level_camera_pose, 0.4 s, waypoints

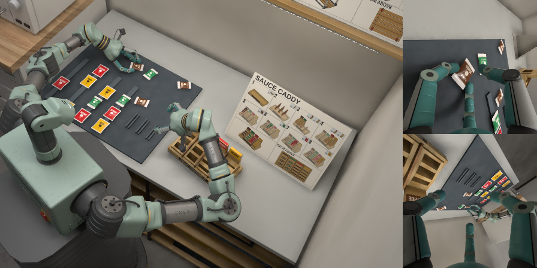R 2 1361 918, -42 78 45, -78 -57 26, 88, tips 0 -57 147, 43 25 147, -43 25 147. L -163 1536 1351, 79 61 -10, 60 -80 -7, 41, tips 0 25 146, 26 -16 148, -25 -16 149. Base. Camera 1575, 7 84 54, 100 -9 0
R501840479458578545422443526088t500500500i500500500m500500500 L459884588579561490560420493041t500500500i500500500m500500500 B500500500

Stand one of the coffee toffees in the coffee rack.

R487844505441547565431429489056t500514500i483491500m517491500 L463870569585549481545414477027i493500498m507501497
